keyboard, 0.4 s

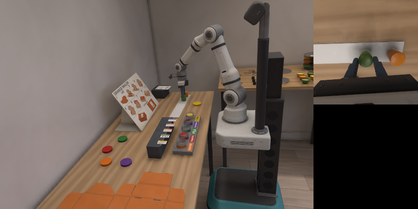R 116 674 1693, 0 100 0, 27 0 96, 39. Base. Camera 730, -5 39 92, 99 13 0

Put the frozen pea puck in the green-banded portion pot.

> a1 r61 s8 x4
